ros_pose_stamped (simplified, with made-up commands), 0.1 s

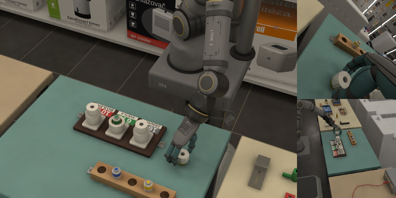R 471 144 880, 0 0 -100, 91 -41 0, 45, tips 12 10 105, 18 69 105, 4 68 105. Base. Camera 1153 365 1775, -65 -31 -69, -43 90 0
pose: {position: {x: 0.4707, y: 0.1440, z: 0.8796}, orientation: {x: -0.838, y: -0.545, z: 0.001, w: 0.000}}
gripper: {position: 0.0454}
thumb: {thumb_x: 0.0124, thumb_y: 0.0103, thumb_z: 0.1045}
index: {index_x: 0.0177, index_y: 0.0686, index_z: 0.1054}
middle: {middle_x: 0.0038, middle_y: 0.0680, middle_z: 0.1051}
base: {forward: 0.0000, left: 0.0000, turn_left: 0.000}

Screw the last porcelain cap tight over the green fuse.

pose: {position: {x: 0.4699, y: 0.1457, z: 0.8802}, orientation: {x: -0.838, y: -0.546, z: 0.001, w: 0.000}}
gripper: {position: 0.0360}
thumb: {thumb_x: 0.0123, thumb_y: 0.0145, thumb_z: 0.1045}
index: {index_x: 0.0177, index_y: 0.0636, index_z: 0.1054}
middle: {middle_x: 0.0038, middle_y: 0.0638, middle_z: 0.1050}
base: {forward: 0.0001, left: 0.0000, turn_left: 0.000}
